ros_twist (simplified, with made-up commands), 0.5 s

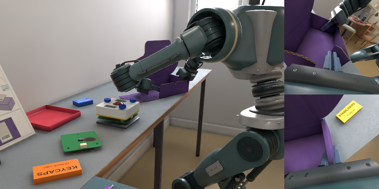R 471 -123 25, 54 -1 -84, -2 -100 0, 9. L 439 62 39, -20 -89 -40, -98 16 14, 5. Base. Camera -477 963 372, 73 -63 -27, -65 -76 2

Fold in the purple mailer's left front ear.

right_twist: {linear: {x: -0.001, y: -0.001, z: 0.000}, angular: {x: 0.00, y: -0.01, z: -0.01}}
right_gripper: {position: 0.000}
left_twist: {linear: {x: -0.028, y: -0.015, z: 0.001}, angular: {x: 0.00, y: -0.01, z: -0.09}}
left_gripper: {position: 0.007}
cmd_vel: {linear: {x: 0.000, y: 0.000}, angular: {z: 0.000}}
